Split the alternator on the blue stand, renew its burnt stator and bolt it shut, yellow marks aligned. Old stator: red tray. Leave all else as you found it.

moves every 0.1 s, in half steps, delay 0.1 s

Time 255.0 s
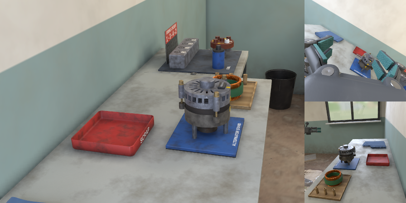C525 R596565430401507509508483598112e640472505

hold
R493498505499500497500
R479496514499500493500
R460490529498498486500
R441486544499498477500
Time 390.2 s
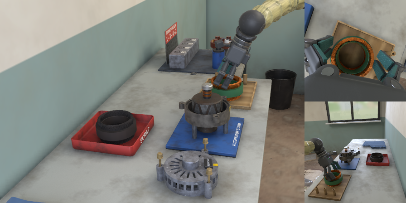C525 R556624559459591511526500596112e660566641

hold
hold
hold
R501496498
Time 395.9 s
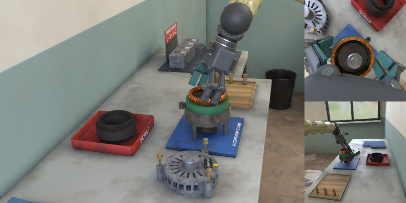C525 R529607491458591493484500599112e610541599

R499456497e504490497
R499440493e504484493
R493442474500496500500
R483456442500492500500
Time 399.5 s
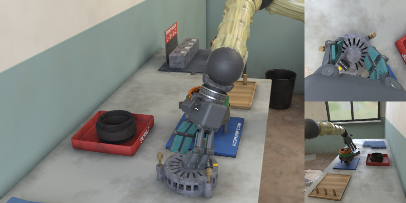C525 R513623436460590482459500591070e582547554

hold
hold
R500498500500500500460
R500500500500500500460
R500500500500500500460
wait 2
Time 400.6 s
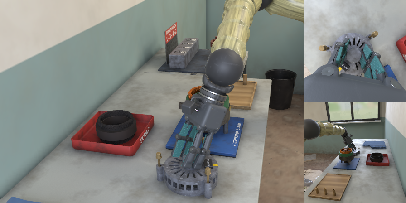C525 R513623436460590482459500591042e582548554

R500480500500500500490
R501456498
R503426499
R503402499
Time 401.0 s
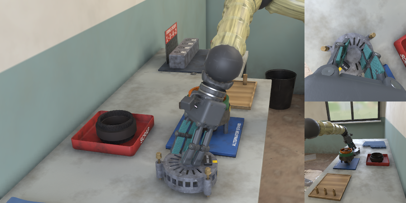C525 R513619436460590482459500591042e583546555

R501388498
R503386499
R502386501e518460500
R503388508
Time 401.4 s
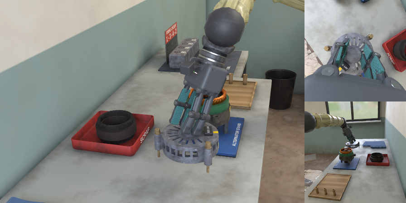C525 R513597436460590482459500591042e587536555

R507398529500504500500
R518410552500508500500
R527438577500510500500
R532468598500512500500
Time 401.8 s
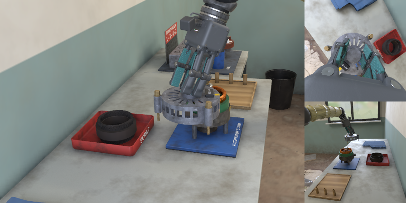C525 R515575442460590483462500592042e593527559

R533488605500514500500
R535496606500514500500e545504587
R536498604503514499500e546510585
R536500604501516498500
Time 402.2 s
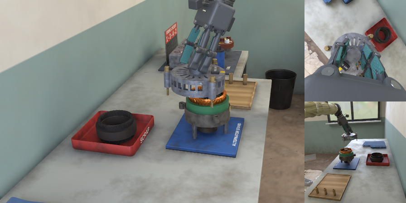C525 R522571464458590487471500596042e602526577

R533502601500514500500
R530506593500512500500
R524514567501510498500
R515516540
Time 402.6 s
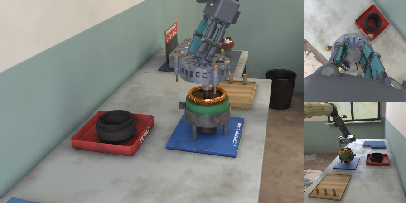C525 R529572483456590491479500598042e613528595

R507510517
R503502504500502500500
hold
hold
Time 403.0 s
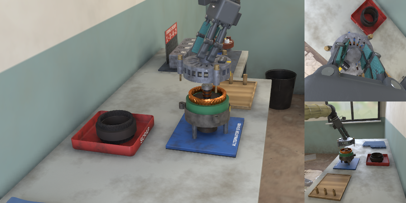C525 R531575491457590492483500599042e616530599

hold
hold
R502510501
R502524501
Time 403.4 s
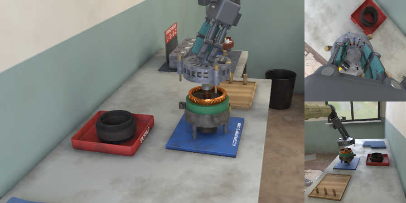C525 R531575491457590493484500599042e616530599

R502540501
R503548499499500497500
R503544499
R503530499e493520505
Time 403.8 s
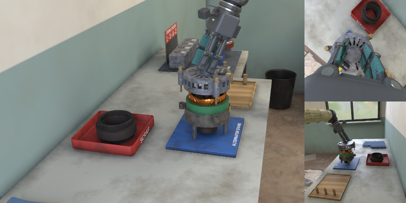C525 R531585491458590492484501599042e615533600

R503512499e495514504
Re499504502
hold
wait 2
R500504500
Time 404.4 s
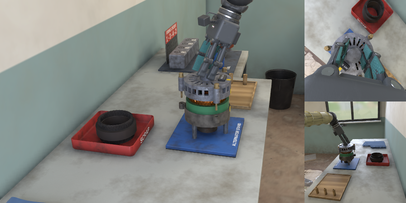C525 R531588491458590492484501599042e614535600

R501512498
R501516498
R503512499
R503508499
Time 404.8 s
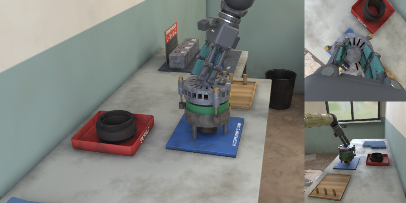C525 R531591491458590492484501599042e613536600

R501508498
R501508498
R501508498
hold
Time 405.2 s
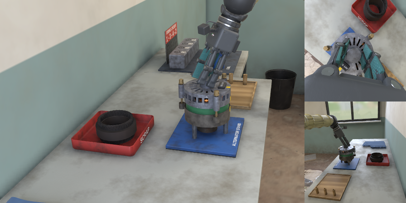C525 R531594491458590492484501599042e613537601

R502502501
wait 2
R500504500499500497517
hold
R500502500500500500500
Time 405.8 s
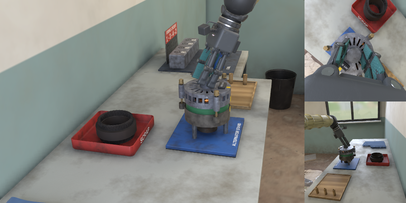C525 R531594491458590492484501599049e613537601

hold
R501490498
R500474500
R498460499503494499500
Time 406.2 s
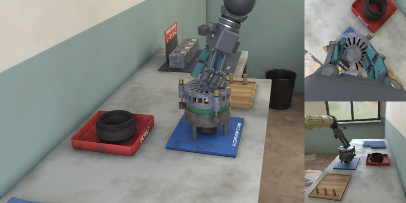C525 R531594491458590492484501599060e613537601

R498456499507482499500
R493468501517462498468
R486488504530440495500
R484500505534424495500
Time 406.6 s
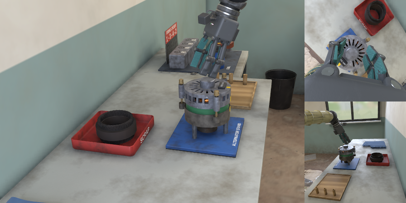C525 R530586492460591492469495595058e614534600

R484504505535418494500e482514491
R485504508532416494500
R483504507531412493500
R484504505529410493500
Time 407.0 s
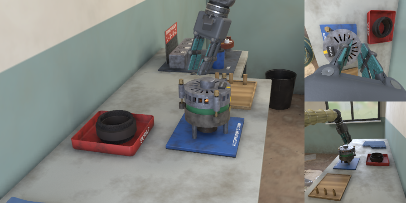C525 R527586493468595494421477557028e610536597

R485502503529410493500
R484502505527410492500e478514482
R483504507523410491500e480520487
R483506507521408491500e479518484
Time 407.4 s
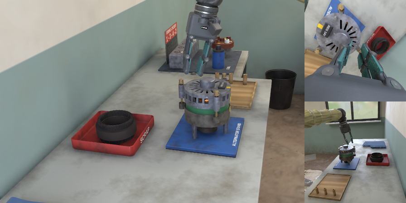C525 R523587494478597496403478490028e606538593

R484502505518408491500e480516483
R483502502516408490500e479514480
R484504505515408490500e480518483
R483504507512408490500
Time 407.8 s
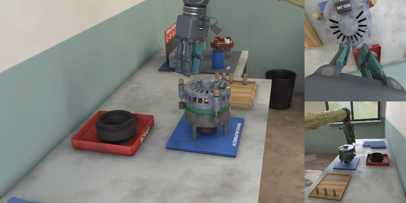C525 R520588496488599497432490427028e602542590

R483502507510410489500
R486502506507414490500
R489502503505432491500
R492502503503452495500
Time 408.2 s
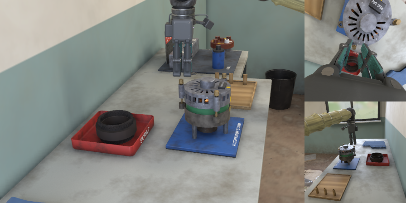C525 R516588497497600499493499400028e598546586

R496502500502474496500
hold
hold
hold
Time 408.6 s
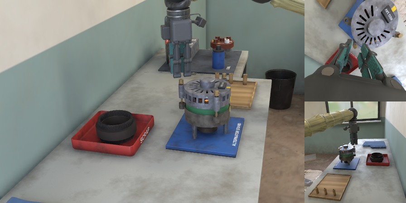C525 R515589498501600500516500401028e596547584

R502504501500508500500
R502512501500518500500
R502520501500526500500
R500524500500530500500
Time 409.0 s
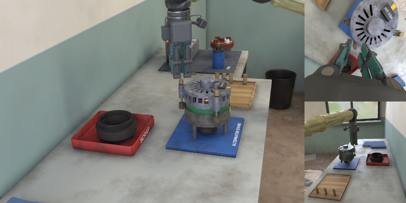C525 R515590498501600500509500400028e596547584

R500520500500526500500
R503512499500518500500
R503506499
R501502498499502502500
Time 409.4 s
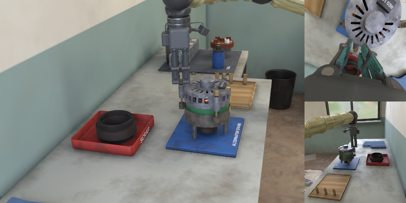C525 R515594498501600500490500400028e596548585

hold
R500498500
R500498500500500500472
hold
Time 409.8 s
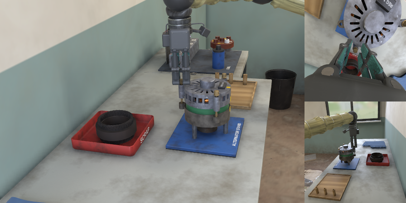C525 R515595498500600500489500401028e597548585

hold
hold
R502500501503508499500
R502500501503542499500
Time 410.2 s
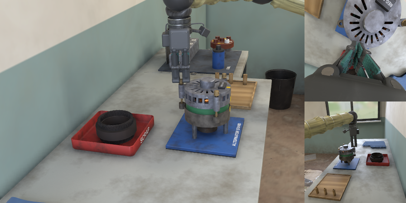C525 R515595498500600499489499401004e596548585

R502500501500580500500e503492499
R502500501500600500500
R502500501500604500500
R502500501500606500500
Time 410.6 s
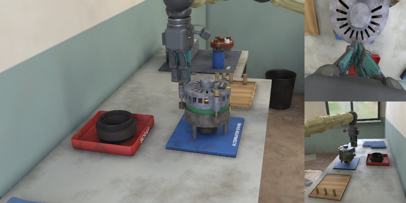C525 R515595498500600500451500413003e597546585

R502500501500608500500
R502500501501606498500e505482496
R502500501501606498500
R502500501500608500500
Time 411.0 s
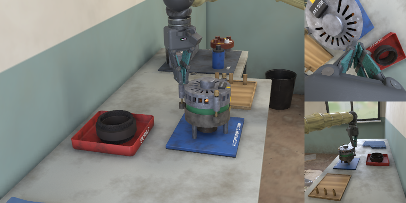C525 R515595498500600500401500483003e598541584

R502500501500606500500
R502500501500606500500
R502500501500606500500e507480495
R502502501500608500500
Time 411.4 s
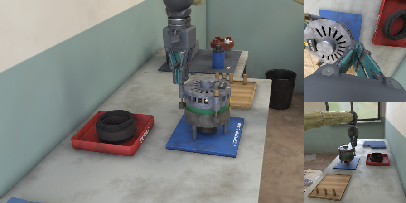C525 R515595498500600500419500559003e600536583

R502502501500606500500
R502502501501606498500
R502502501501608498500
R502502501503606499500
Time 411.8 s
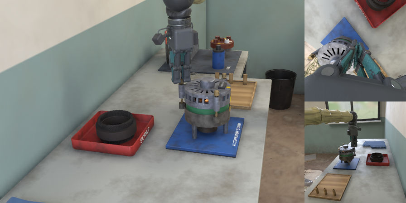C525 R515595498500600500486500599003e601531581

R502502501503606499500
R501502503500608500500e508474489
R501502503500606500500
R501502503501606498500
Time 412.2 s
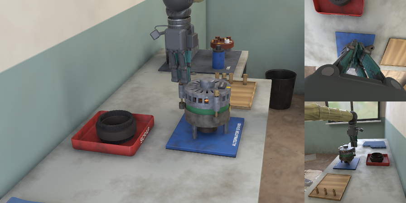C525 R515595498500600500561500579003e604524578

R502502501503606499500
R502502501503604499500
R501502503500586500500
R503502504500562500500
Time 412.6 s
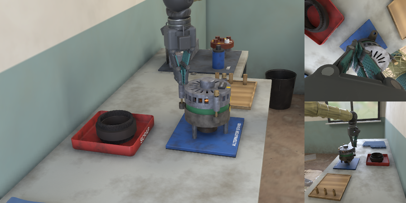C525 R515595498500600500599500513003e606517573

R503502504501536498500
hold
hold
R502502501503500499514
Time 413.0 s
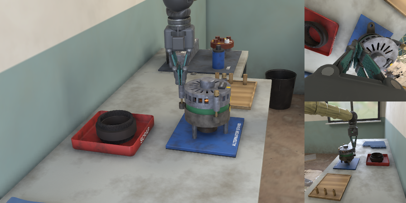C525 R515595498500600499598500483003e607514571

R502502501503492499500e495508504
R500502500500454500500
R500500500500412500500
R500500500501394498500
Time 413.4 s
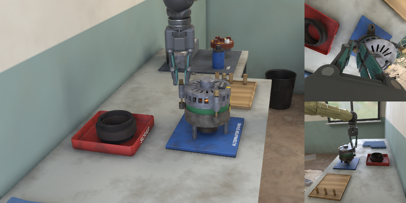C525 R515595498500600500600500497020e606516573

R501500498500394500500
R501500498500396500500
R500500500500394500500
R500500500500394500500
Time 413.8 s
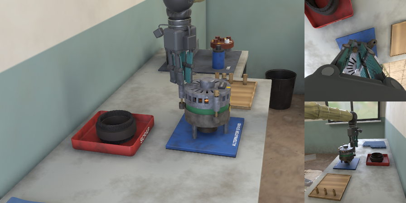C525 R515595498500600500572500569020e604523577

R501500498500394500500
R501500498501394498500
R498498499500396500500
R500500500500396500500
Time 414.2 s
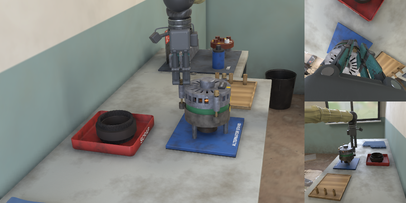C525 R515595498500600500500500600020e602529580

R502500501500396500500e491532513
R501500498501394498500
R501500498500394500500
R501498498500394500500
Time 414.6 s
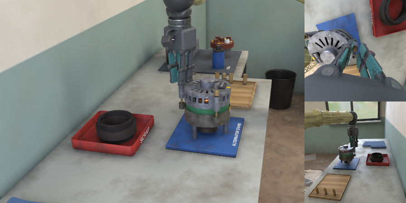C525 R515595498500600500437500577020e600536582

R500498500500394500500
R500500500500396500500
R500500500500396500500
R500498500501394498500e493528505
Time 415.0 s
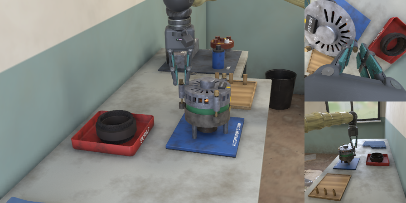C525 R515595498500600500400500499020e599540584

R501500498501394498500
R501502498500394500500
R501500498500394500500
R501498498500396500500
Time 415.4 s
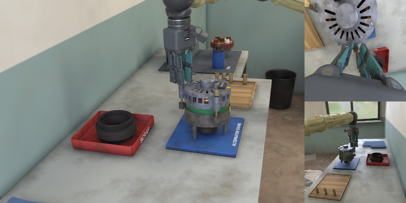C525 R515595498500600500431500427020e597546585

R500500500500396500500
R500500500500398500500
R500498500500414500500
R501498498500434500500
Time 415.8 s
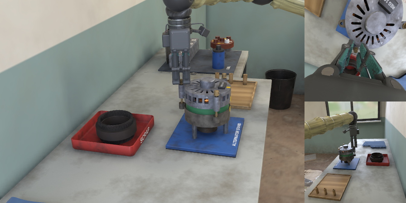C525 R515595498500600500493500400020e596549586

R501500498500462500500
R501500498500486500500
hold
hold
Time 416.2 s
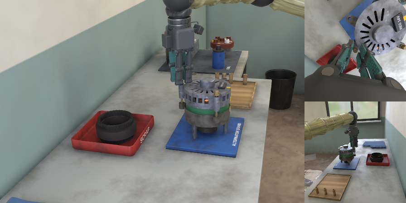C525 R515595498500600500534500406020e596550586

R500500500502502501480
hold
R501500498500500500500
hold
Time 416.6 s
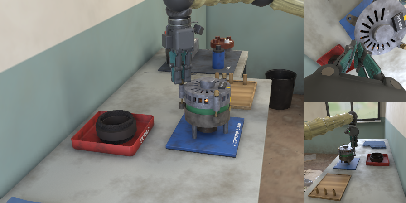C525 R515595498500600500534500406005e596550585

R502500501500502500500
R502500501500534500500e498502499
R502500501500574500500
R502498501500596500500
